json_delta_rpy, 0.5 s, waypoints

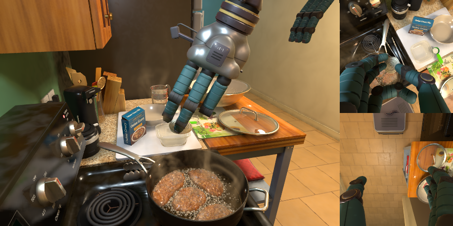R 717 116 357, 0 0 -100, 0 100 0, 202, tips 0 -119 232, 37 116 235, 0 116 235, -37 116 235. L 441 778 193, 20 37 -91, 88 -47 0, 29, tips 0 10 229, 37 -39 235, 0 -47 241, -37 35 156. Camera -52 921 421, 90 -18 -40, -20 -98 -2

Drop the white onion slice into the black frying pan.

{"right": {"position": {"x": 0.0, "y": 0.0, "z": 0.1}, "rotation": {"roll": 0.1, "pitch": -0.2, "yaw": 0.0}}, "left": {"position": {"x": -111.1, "y": 0.5, "z": -43.5}, "rotation": {"roll": -0.2, "pitch": 0.7, "yaw": 0.6}, "grip": 0.07, "thumb": {"thumb_x": 0.0, "thumb_y": -14.6, "thumb_z": -7.3}, "index": {"index_x": 0.0, "index_y": -0.3, "index_z": 0.6}, "middle": {"middle_x": 0.0, "middle_y": 24.6, "middle_z": -6.2}, "ring": {"ring_x": 0.0, "ring_y": -0.3, "ring_z": -0.3}}}
